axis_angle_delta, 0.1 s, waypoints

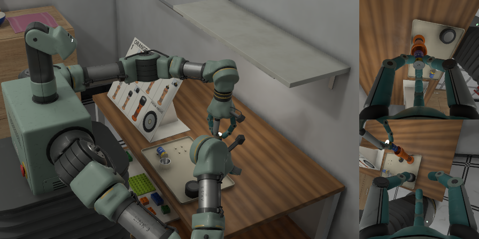R 453 -237 229, 52 45 -72, -19 -76 -62, 44, tips 0 -30 147, 26 15 147, -26 15 147. L 573 -43 186, 0 0 -100, -77 -64 0, 20, tips 0 17 146, 15 -9 146, -17 -10 146. Base. Camera -177 -1074 1079, 42 72 -55, 88 -48 3

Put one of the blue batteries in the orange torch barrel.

right position: -0.3 -1.7 -3.5; rotation: -0.71 -0.24 -0.66 7.5; gripper: 4.4; thumb: 0.0 0.0 0.0; index: -0.1 -0.1 0.0; middle: 0.0 0.0 0.0
left position: 0.0 -0.1 0.0; rotation: -0.22 -0.97 -0.02 0.1; gripper: 0.5; thumb: 0.0 -1.6 -0.8; index: -1.9 1.1 -1.2; middle: 2.0 1.3 -1.2
base: 0.0 0.0 0.0
